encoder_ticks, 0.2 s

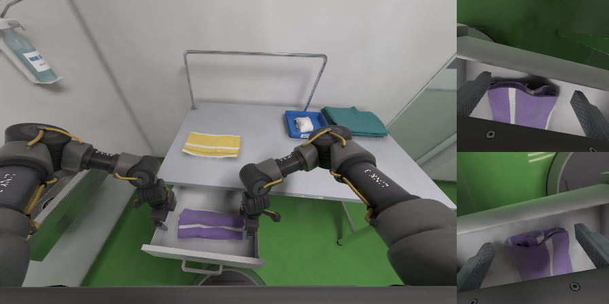R joints 77 9 -114 115 -71 -23 111, 348 -86 734, 0 0 -100, -99 10 0, 106. L joints 83 35 -123 119 -59 -22 74, 382 254 734, 0 0 -100, 100 -10 0, 106. Torso joints 707. Base. Head 0 47. Camera 130 0 1403, 68 0 -73, 0 -100 0
2923,2150,748,3357,1239,1792,3309,106,2994,2450,646,3401,1380,1798,2885,106,707,0,0,2048,2047,2584

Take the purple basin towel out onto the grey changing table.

2917,2130,754,3377,1238,1760,3344,83,2986,2450,653,3441,1388,1764,2909,80,707,0,0,2048,2046,2584
